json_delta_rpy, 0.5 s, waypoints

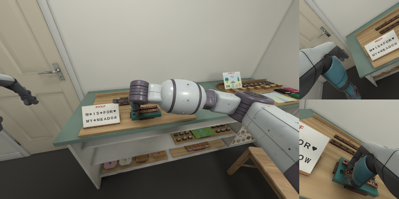R 763 -80 868, 15 -1 -99, 98 -16 16, 12, tips 22 35 153, 23 78 155, 9 56 79. L 637 333 1045, 0 0 -100, -100 0 0, 119, tips 22 14 152, 30 -130 154, 6 -130 154. Base. Head -16 31. Camera 265 -24 1252, 82 -23 -52, -27 -96 0

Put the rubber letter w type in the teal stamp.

{"right": {"position": {"x": 35.7, "y": -1.0, "z": 25.9}, "rotation": {"roll": -0.3, "pitch": 0.6, "yaw": 0.0}, "grip": 0.11, "thumb": {"thumb_x": 0.0, "thumb_y": -0.4, "thumb_z": 0.0}, "index": {"index_x": -0.7, "index_y": 3.1, "index_z": 0.0}, "middle": {"middle_x": 0.0, "middle_y": -1.2, "middle_z": 10.3}}, "left": {"position": {"x": 0.0, "y": 0.1, "z": 0.1}}, "base": {"forward": 0.0, "left": -0.1, "turn_left": 0.0}, "head": {"pan": 0.1, "tilt": 0.0}}
